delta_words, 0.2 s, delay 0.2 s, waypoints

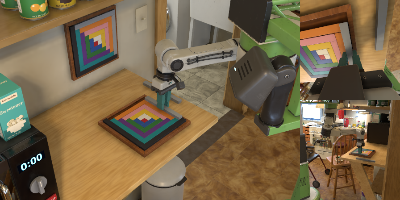R 50 886 1157, -5 100 -5, 69 7 72, 19. Base. Camera 1921, 0 60 80, 100 0 0

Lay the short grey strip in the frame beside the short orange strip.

R down 5 tipaway 0 close 18 B500500500
